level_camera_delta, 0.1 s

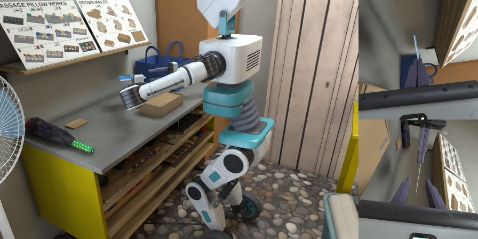R -180 435 1605, -94 0 -34, 0 -100 0, 43. L -271 435 1513, -35 0 94, 0 -100 0, 1. Base. Camera 624, -1 42 91, 100 2 0

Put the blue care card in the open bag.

R486500495 L500500500500500500499 B500500500
